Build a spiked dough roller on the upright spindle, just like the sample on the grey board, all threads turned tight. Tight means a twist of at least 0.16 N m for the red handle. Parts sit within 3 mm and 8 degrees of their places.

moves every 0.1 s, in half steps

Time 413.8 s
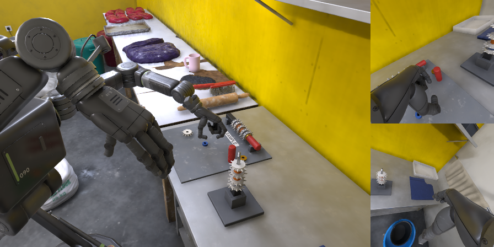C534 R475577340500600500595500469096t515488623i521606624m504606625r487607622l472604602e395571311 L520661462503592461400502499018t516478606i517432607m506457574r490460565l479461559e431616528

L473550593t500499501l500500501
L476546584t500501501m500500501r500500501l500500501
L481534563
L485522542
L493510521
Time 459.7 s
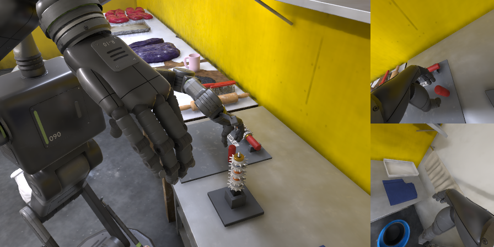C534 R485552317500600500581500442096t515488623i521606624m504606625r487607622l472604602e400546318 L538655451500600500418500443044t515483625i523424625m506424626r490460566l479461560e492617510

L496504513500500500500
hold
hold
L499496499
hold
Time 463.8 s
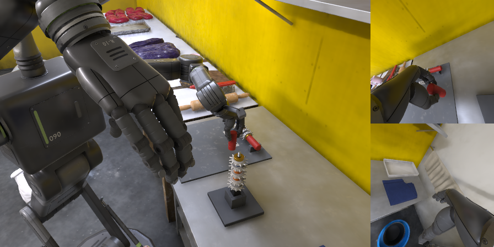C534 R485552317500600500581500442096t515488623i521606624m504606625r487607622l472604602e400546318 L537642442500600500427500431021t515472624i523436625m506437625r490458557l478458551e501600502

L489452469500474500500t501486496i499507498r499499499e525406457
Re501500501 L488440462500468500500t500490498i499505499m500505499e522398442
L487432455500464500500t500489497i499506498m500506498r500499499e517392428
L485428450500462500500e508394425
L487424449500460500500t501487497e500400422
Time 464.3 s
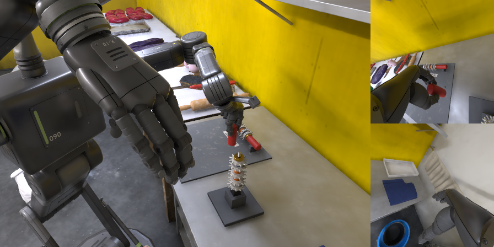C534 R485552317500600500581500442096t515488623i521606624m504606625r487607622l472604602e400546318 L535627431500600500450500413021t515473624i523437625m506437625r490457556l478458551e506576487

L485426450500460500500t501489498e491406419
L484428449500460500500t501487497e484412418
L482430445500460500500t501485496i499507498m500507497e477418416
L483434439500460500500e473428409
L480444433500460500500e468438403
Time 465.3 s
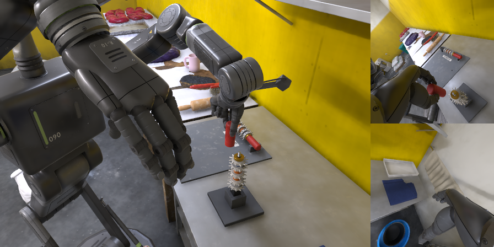C534 R485552316500600500581500442096t515488623i521606624m504606625r487607622l472604602e400546318 L527605399500600501507501400021t515472624i523437625m506437625r490457556l478458551e492546443

L492498477t501487497i499506499m500506498e491502470
L497496494t500490497i499505499m500505498
L499498501
hold
hold
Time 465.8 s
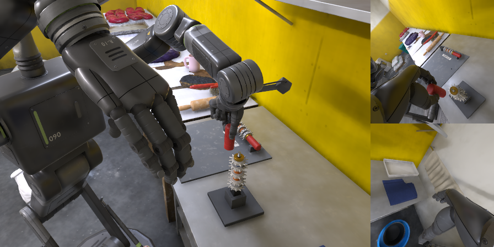C534 R485552317500600500581500442096t515488623i521606624m504606625r487607622l472604602e400546318 L526605398500600500506500400021t515473624i523436625m506437625r490457556l478458551e491546439

hold
hold
L499498501500498500500
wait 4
L497498503
hold
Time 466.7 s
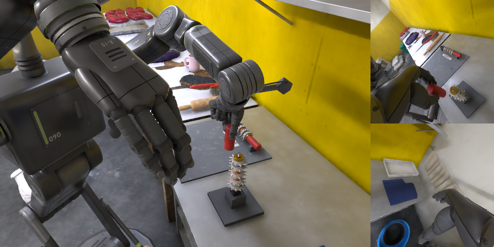C534 R485552317500600500581500442096t515488623i521606624m504606625r487607622l472604602e400546318 L526605397500600500507500400021t515473624i523436625m506437625r490457556l478458551e491547439

hold
hold
L518498505
L537500506e502514484
L541510508e503518480
L531516506e506520486
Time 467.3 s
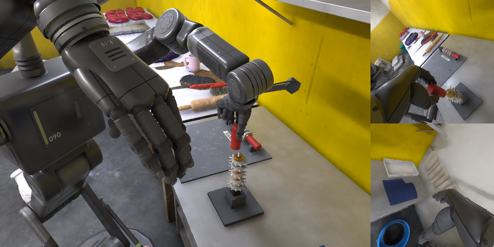C534 R485552317500600500581500442096t515488623i521606624m504606625r487607622l472604602e400546318 L532606398500600500507500400021t515473624i523436625m506437625r490457556l478458551e491549437

L515516504e509518494
L504510501e510516499
L497508503e510512502
L497508503e507510502
L499508501e506510500
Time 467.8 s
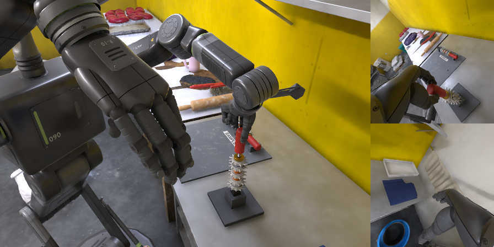C534 R485552317500600500581500442096t515488623i521606624m504606625r487607622l472604602e400546318 L534609399500600500507500400021t515473624i523436625m506437625r490457556l478458551e494552437

L499510501
L499512501
L497510503
L497506503
hold
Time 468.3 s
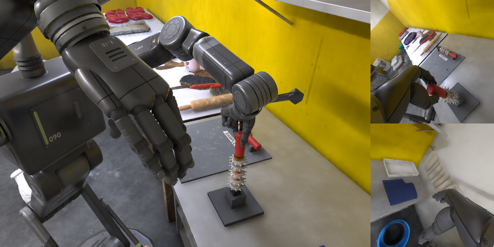C534 R485552316500600500581500442096t515488623i521606624m504606625r487607622l472604602e400546318 L534612398500600500507500400021t515473624i523436625m506437625r490457556l478458551e494553438

hold
hold
L499500501500512500500
L499500501500528500500t501488497
L499500501500560500500t501487497i500506498m500506498
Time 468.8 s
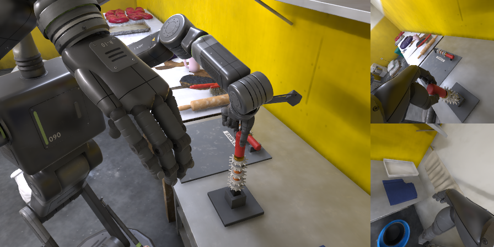C534 R485552316500600500581500442096t515488623i521606624m504606625r487607622l472604602e400546318 L534612398500600500495500400021t516473624i523436625m506437625r490457556l478458551e494552439

L499500501500590500500t501485497i499507498e495460549
L499500501500610500500t501485496m500507498
L500500503500614500500
L500500503500612500500i499508498e520500598
L499500501500612500500e528524609
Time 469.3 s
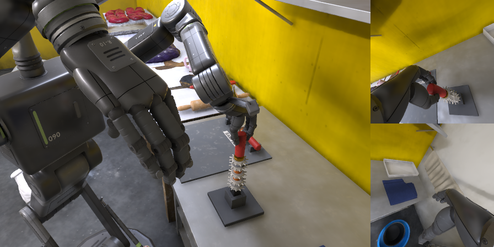C534 R484552317500600500581500442096t515488623i521606624m504606625r487607622l472604602e400546318 L534612398500600501417500444021t516472624i523436625m506437625r490457556l478458551e495545456

L500500500500612500500
L500500500500612500500
L499500501497612500500
L499500501497612500500e505542603
L499500501500608500500
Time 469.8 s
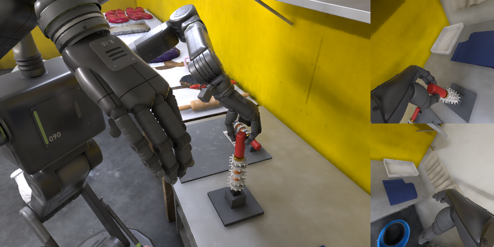C534 R485552317500600500581500442096t515488623i521606624m504606625r487607622l472604602e400546318 L534612398500600500407500536021t516472624i523436625m506437626r490457556l478458551e499554483

L499500501500604500500
L497500500499598501500t499485496
L499500499499592501500
L499500499499592501500
L497500500500592500500e518558499
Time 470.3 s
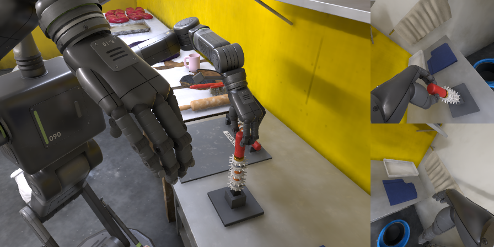C534 R485552317500600500581500442096t515488623i521606624m504606625r487607622l472604602e400546318 L534612398500600500463500593021t516472624i523436625m506437626r490457556l478458551e501565494

L499500501499598501500
L499500501499602501500
L497500500500606500500
L494500500500610500500e524520416
L494500500501612501500
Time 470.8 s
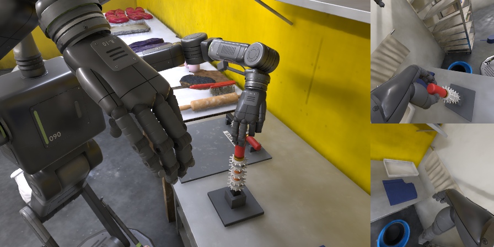C534 R485552317500600500581500442096t515488623i521606624m504606625r487607622l472604602e400546318 L534612398500600499548500587020t516472624i523436625m506437626r490457556l478458551e506575483

L494500500501612501500e513504381
L494500500501612501500
L496500501500586500500
L496500501501556501500
L497500503503536500500
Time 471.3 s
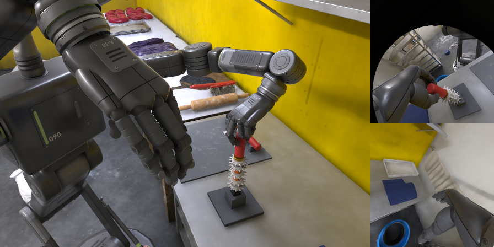C534 R485552316500600500581500442096t515488623i521606624m504606625r487607622l472604602e400546318 L534612398499600499594501534020t516472624i523436625m506437626r490457556l478458551e508576459

L497500503503530500500
L496500501501530499500e492490460
L496500501501530499500e488472462
L496500501503530500500e481454452
L499500501503524500500e478458454
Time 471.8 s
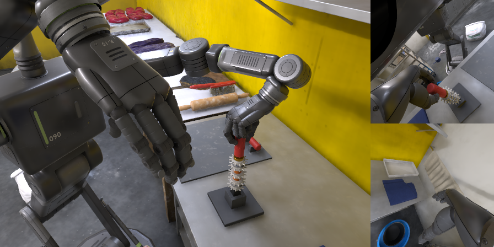C534 R485552317500600500581500442096t515488623i521606624m504606625r487607622l472604602e400546318 L534612398498600499600502509020t515472624i523437625m506437626r490457556l478458551e505571450

hold
L499500501501504499500
hold
L499500504501500499500
hold
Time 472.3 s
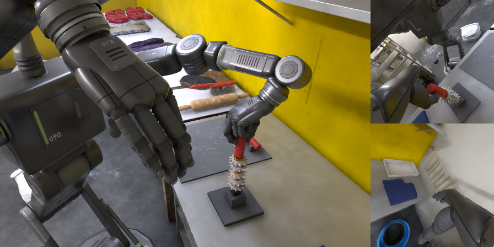C534 R485552317500600500581500442096t515488623i521606624m504606625r487607622l472604602e400546318 L534612398499600499600501505020t515472624i523437625m506437626r490457556l478458551e504568447

hold
L499500501501498499500t499488497i499506498m500506498
L499500501501494499500t500495499i500503499m500503499
L497500503501490499500t500501500i500499500m500499500
L497500503503484500500
L499498504503470500500t500501500i500498500m500498500
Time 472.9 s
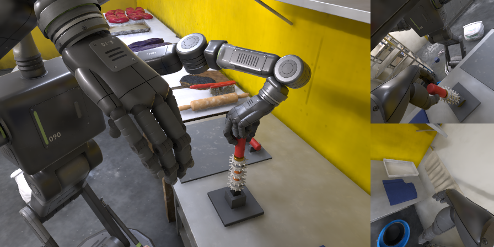C534 R485552317500600500581500442096t515488623i521606624m504606625r487607622l472604602e400546318 L534612398499600500599501511024t515474624i524435625m506436626r490457556l478458551e504568449

L500498503501454499500t500502500i500497500m500498500
L499498504500428500500t501504500i500495500m500495500r500500501e513506594
L497498503500404500500t500504500i500495500m500492499r500501502l500501501
L497496503499388499500t500502500i500496500m500495500r500502506l501502505e502504634
L496494501499386499500m500498500r500501504l500501504
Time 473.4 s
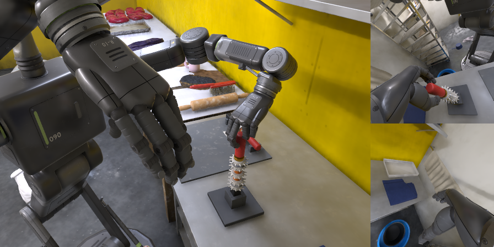C534 R485552317500600500581500442096t515488623i521606624m504606625r487607622l472604602e400546318 L534613398500600501572499569035t515478624i524429625m506428625r490459558l478459553e506568471

L497494500497386500500l501501506
L496496499497386500500r500502503e472472591
L496496499499392499500r500502504l501501503
L496496499499400499500
L496496499500408500500r500500502l500500501e469442522
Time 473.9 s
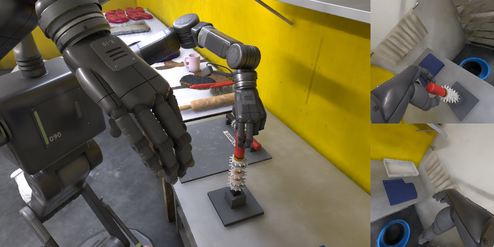C534 R485552317500600500581500442096t515488623i521606624m504606625r487607622l472604602e400546318 L534613399500600500487500599035t515478624i524428625m506428625r490461564l479461559e500561492

L496496499499414501500
L497496500500418500500r500499501
L497498500500416500500e483456477
L497498497500416500500e498480472
L499498499499412499500e513504465
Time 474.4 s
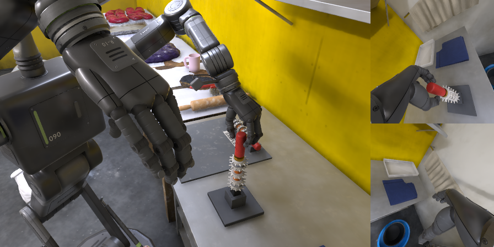C534 R485552317500600500581500442096t515488623i521606624m504606625r487607622l472604602e400546318 L534612399500600500425500567035t515478624i524428625m506428625r490460566l479461560e495549490

L499498499500402500500e525516448
L499496499500392500500e525514428
L499496499500386500500
L499498499501384499500
L496496499501384499500e493480387
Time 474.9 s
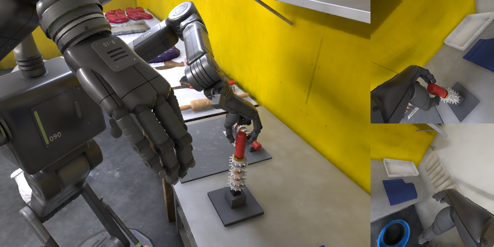C534 R485552317500600500581500442096t515488623i521606624m504606625r487607622l472604602e400546318 L534612399500600499400500493035t515478624i524428625m506428625r490460566l479461560e498550472

L494498500500384500500
L496498501501384501500e490502392
L497500500501386501500e489510397
L497498500500386500500
L499498501500388500500
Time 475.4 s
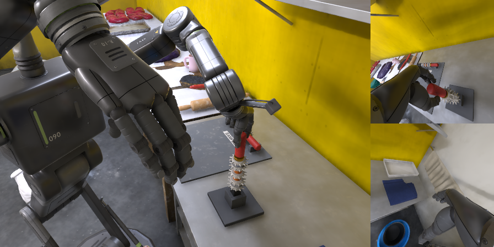C534 R485552317500600500581500442096t515488623i521606624m504606625r487607622l472604602e400546318 L534612398500600500451500413035t515478624i524428625m506428625r490460566l479461560e496550447

L497500503501394501500e493536429
L497500503501402501500e477516425
L499496501499432499500e475500443
L500494500499466499500
hold
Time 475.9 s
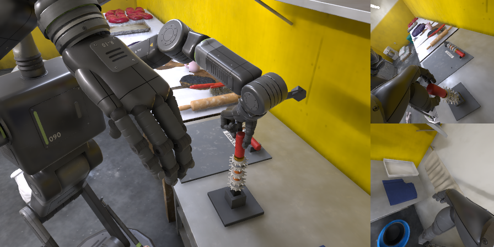C534 R485552316500600500581500442096t515488623i521606624m504606625r487607622l472604602e400546318 L534612398500600501526501404035t515478624i524428625m506428625r490460566l479461560e493554433

L497498503500500500500
hold
hold
Lt500496500i500504500m500504500
Lt500495500i500505500m500505500
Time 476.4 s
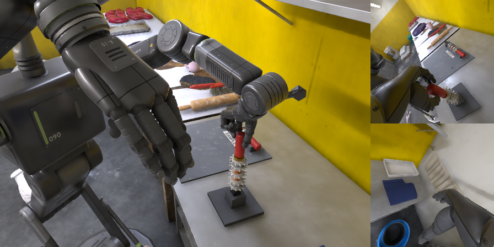C534 R485552317500600500581500442096t515488623i521606624m504606625r487607622l472604602e400546318 L534612398500600501526501404033t515477624i524429625m506429625r490460566l479461560e493554433

Li500505500m500505500
Lt500496500i500505500m500506500
Lt500496500i500505500m500505500
Lt500501500i500505500m500506500
Lt500496499i500501499m500502499
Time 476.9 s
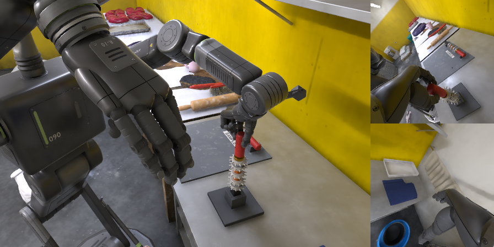C534 R485552317500600500581500442096t515488623i521606624m504606625r487607622l472604602e400546318 L534612398500600501526501404023t515474625i524436626m506436626r490460566l479461560e493554433

Lt501489497i499503499m500503498r500500498l500500498
Lt501483495i499505498m500504497r500500497
Lt501485496m500506497l501500497
L499498501500508500500i499507498m499507497r500500497
L499498501500528500500r500500497l501499498e503494514
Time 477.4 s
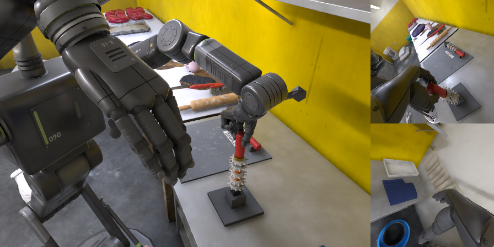C534 R485552316500600500581500442096t515488623i521606624m504606625r487607622l472604602e400546318 L534613398500600501523501403021t516472624i524436625m506436625r491460562l479461556e493554433

L497498503500554500500r500500497l500500498e509488533
L499498504500582500500
L500498503499604499500r500500497l500500498
L499498501499614499500
L499498501500614500500t500486497i499507498r499499498l500499498
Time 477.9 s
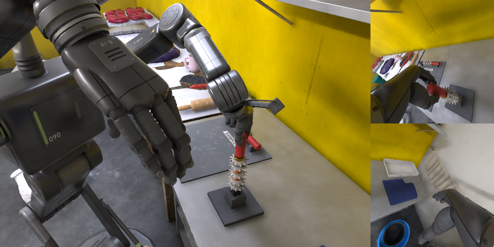C534 R485552317500600500581500442096t515488623i521606624m504606625r487607622l472604602e400546318 L534613398501600500447501415021t516472624i524436625m506437625r491460558l479460553e494547446

L499498501501614501500e517494598
L499498501500614500500e529522611
L499498501500614500500t499486496r500499499l500499499
L500498503500614500500
L497498503500614500500
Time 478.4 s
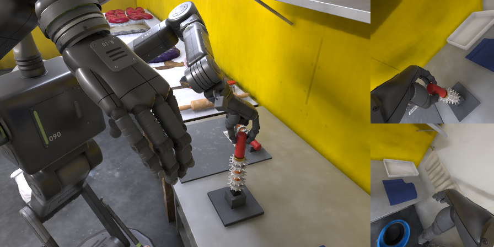C534 R485552317500600500581500442096t515488623i521606624m504606625r487607622l472604602e400546318 L534613398500600501400500497021t516472624i524436625m506437625r490459557l478459552e499550473

L497498503500612500500r500498499e504542605
L499498501500608500500
L499498501499606501500e499544574
L499498501497600500500
L499498501497594500500
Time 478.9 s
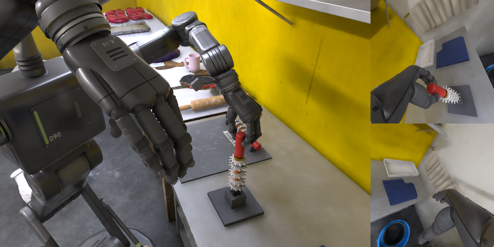C534 R485552317500600500581500442096t515488623i521606624m504606625r487607622l472604602e400546318 L534613398501600500436501577020t516472624i524436625m506437625r490457556l478458551e499561493

L500498500500592500500
L500498500500592500500
L499498499500592500500
L497498500500600503500
L496498499501608501500
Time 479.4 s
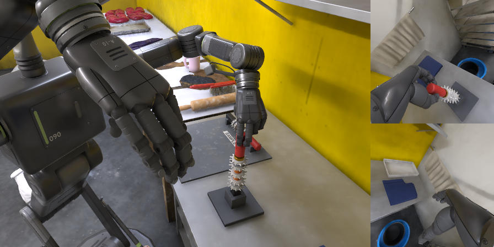C534 R485552317500600500581500442096t515488623i521606624m504606625r487607622l472604602e400546318 L534613399499600500512500599020t516472624i524436625m506437625r490457556l478458551e503571491

L496498499500612500500e525522414
L496498499499614499500
L497498500500616500500
L496498499500612500500e505502370
L496498499500586500500
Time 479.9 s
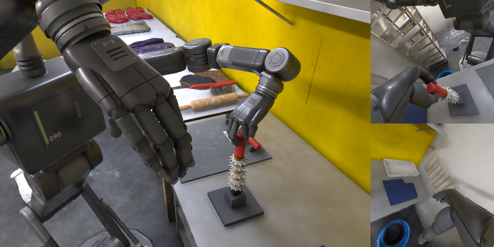C534 R485552317500600500581500442096t515488623i521606624m504606625r487607622l472604602e400546318 L534613398499600499583501555020t516472624i524436625m506437625r490457556l478458551e508575466

L497498500501554499500
L497498503501534499500
L497498503501526499500
L497498503500526500500
L497498500501526499500e491488462
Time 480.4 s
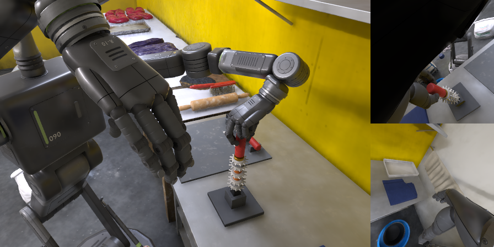C534 R485552317500600500581500442096t515488623i521606624m504606625r487607622l472604602e400546318 L534613398499600499598501521020t515471624i524436625m506436625r490457556l478458551e507575454

L497498500501526499500e485470462
L496500499501526499500e481456454
L497498500500524500500e477458453
L499496501t499487496i499508498m501506498l500500499
hold
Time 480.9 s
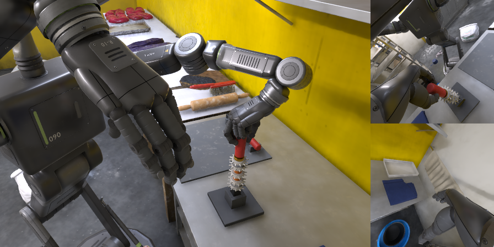C534 R485552317500600500581500442096t515488623i521606624m504606625r487607622l472604602e400546318 L534613398499600500600501504021t515472624i524436625m506436625r490457556l478458551e503567445

hold
Lt499488497i499507498m500506498
L496498504500496500500t500494499i499503499m500503499
L496498504500490500500t501500500i500499500m499500500
L497498503500484500500t501501500m500499500
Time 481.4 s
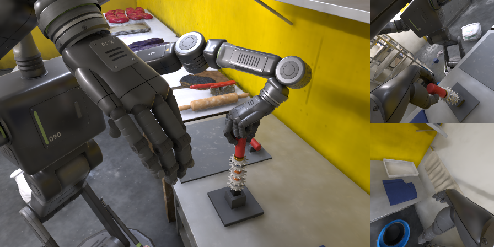C534 R485552317500600500581500442096t515488623i521606624m504606625r487607622l472604602e400546318 L534613398499600500600501507022t514473624i524436625m506436626r490457556l478459551e503566446

L496498501500472500500t501501500i500498500m500498500e511508534
L497498503500456500500t500502500i500498500m500498500e516514560
L497500503500428500500t500504500i500496500m500496500e517516598
L499498504501402499500t500505500i500495500m500495500r500502504l501502502
L497496503499390499500t500503500r500501504l501502505e504510633
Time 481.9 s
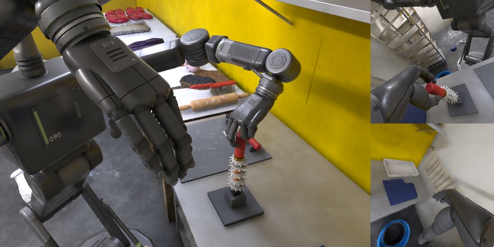C534 R485552317500600500581500442096t515488623i521606624m504606625r487607622l472604602e400546318 L534613399500600501580500560033t515478624i524430625m506430626r490458558l478460552e506568464

L496494501499386499500t500501500r500502507l500501504
L497496500497384500500r500501504l500501506
L496496499497386500500r500499503e473476596
L496498499499392499500r500500502
L494496497499400499500r500500502
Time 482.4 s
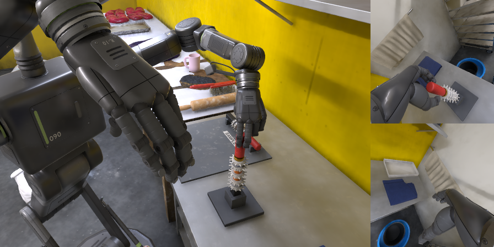C534 R485552317500600500581500442096t515488623i521606624m504606625r487607622l472604602e400546318 L534613399500600500497500600035t515478624i524429625m506429626r490459564l478461559e502565491

L496498499500406500500l501500501e470444524
L497496497499410501500r500501501
L497496500500412500500r500501501
L497498500500414500500e489466483
L497498500500414500500e505494476
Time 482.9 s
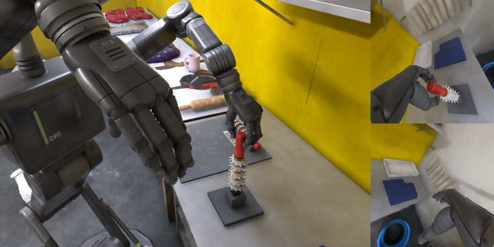C534 R485552317500600500581500442096t515488623i521606624m504606625r487607622l472604602e400546318 L534613399500600500430500571035t515478624i524429625m506429626r490460566l479461560e496552492

L499498499499408499500e519514465
L499496499499398499500e522510442
L499496499500388500500
L499498499500384500500
L497498497501384499500
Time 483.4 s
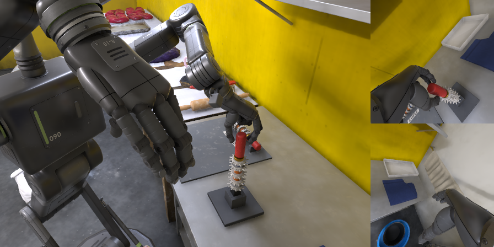C534 R485552317500600500581500442096t515488623i521606624m504606625r487607622l472604602e400546318 L535613399500600499401500489035t515478624i524429625m506429626r490460566l479461560e499552477

L496498499503384500500e495482385
L496498499501384501500
L496498501501384501500e486496391
L496498501500386500500
L499496501500386500500
